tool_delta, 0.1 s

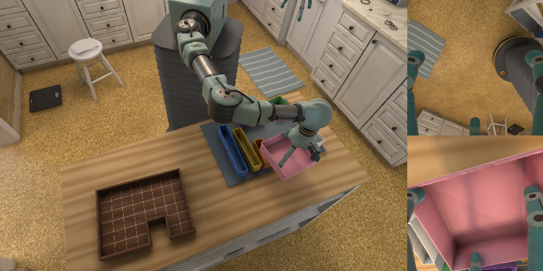R 337 813 466, 0 100 1, -95 0 32, 142, tips 0 -80 145, 70 40 149, -70 41 147. L 495 720 1288, 0 100 0, -7 0 -100, 142, tips 0 82 147, 71 -41 147, -71 -41 147. Base. Camera 945, -1 83 56, 100 1 0

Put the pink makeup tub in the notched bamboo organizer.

R563504501500501479500t500483492i521513486m480512487 L500500500500500500500
